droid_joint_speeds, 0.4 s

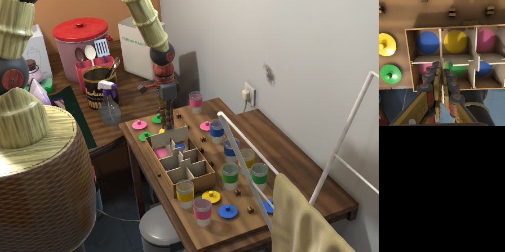R joints -28 26 43 90 1 21 19, 482 246 163, 0 0 -100, 14 -99 0, 2. Torso joints 418. Base. Camera 253 -1132 1085, 18 81 -56, 97 -25 -5

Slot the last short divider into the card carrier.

[0.00, 0.05, 0.01, -0.03, 0.00, -0.03, 0.00, 1.00, 0.000, 0.000, 0.000, 0.000]
